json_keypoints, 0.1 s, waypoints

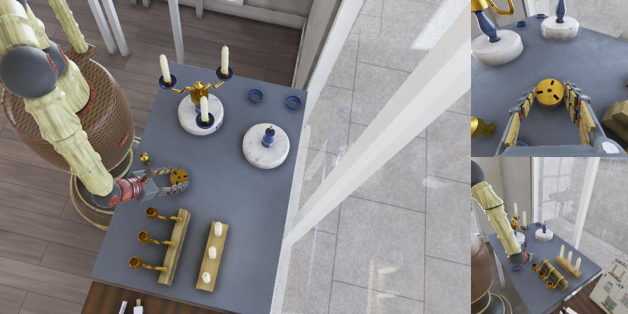R 456 -69 31, 44 63 -64, 83 -56 0, 62. Camera 762 -411 1247, -11 38 -92, 92 39 5
{"arm": {"points": [404.2, -145.2, 108.2, 422.5, -46.2, 31.0, 490.4, -92.6, 31.4]}}

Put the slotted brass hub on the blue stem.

{"arm": {"points": [404.7, -145.1, 116.6, 427.6, -49.4, 39.1, 486.5, -89.3, 39.9]}}
